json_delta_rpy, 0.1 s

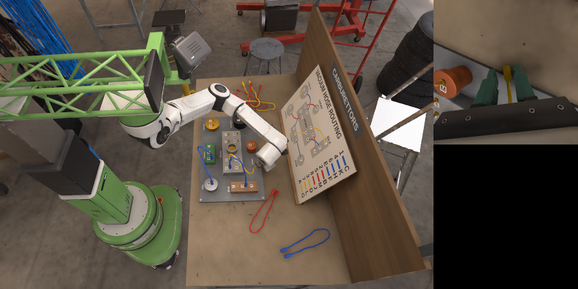R 755 95 37, 5 34 -94, 48 -83 -28, 30. Base. Camera 592 -495 1125, -5 55 -84, 100 0 -7

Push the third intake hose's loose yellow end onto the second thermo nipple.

{"arm": {"position": {"x": 0.0, "y": 1.0, "z": -3.5}}}
